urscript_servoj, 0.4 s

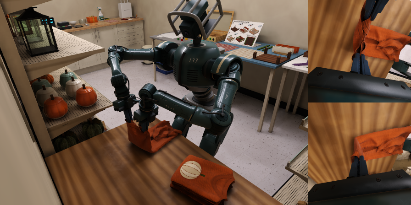R joints 102 25 -104 91 -72 71 147, 475 -40 955, -3 21 -98, -100 -9 1, 3. L joints 70 28 -62 98 79 -99 -21, 467 72 956, 1 -21 -98, -100 -8 0, 3. Torso joints 375. Base. Camera 935 746 1551, -54 -69 -49, -76 64 -6
servoj([1.7729, 0.4342, -1.8193, 1.5921, -1.2633, 1.2347, 2.5661]) # right
rq_move(248) # right
servoj([1.2189, 0.4879, -1.0765, 1.7118, 1.3766, -1.7295, -0.3750]) # left
rq_move(247) # left
set_torso([0.375])
set_base([0.000, 0.000, 0.0000])

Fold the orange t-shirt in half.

servoj([1.7769, 0.4369, -1.8188, 1.6012, -1.2647, 1.2344, 2.5726]) # right
rq_move(255) # right
servoj([1.2193, 0.4905, -1.0753, 1.7216, 1.3768, -1.7315, -0.3684]) # left
rq_move(255) # left
set_base([-0.033, 0.000, 0.0000])
